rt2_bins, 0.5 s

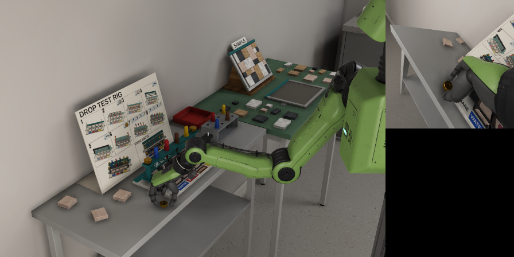R 632 -189 5, 0 0 -100, 100 -9 0, 23, tips 15 20 124, 15 73 125, 6 44 71, -10 41 62. Base. Camera 519 1103 972, 1 -88 -47, -100 -1 0

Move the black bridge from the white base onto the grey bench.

0 128 128 139 128 128 128 193 128 128 128 128 128 128 128 128 128 128 127 129 128 128 128
